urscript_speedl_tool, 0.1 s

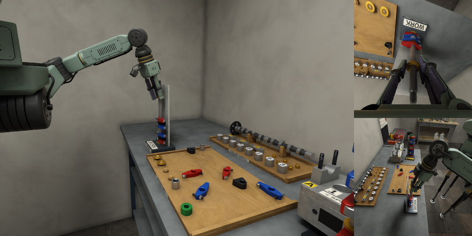R -85 73 840, 28 94 22, -60 -1 80, 30. Base. Camera 327, 0 21 98, 100 0 0

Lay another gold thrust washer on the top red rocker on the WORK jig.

speedl(in_tool([0.060, 0.005, 0.123, -0.01, -0.45, 0.00]), a=5)
rq_move(199)
set_base([0.000, 0.000, 0.00])
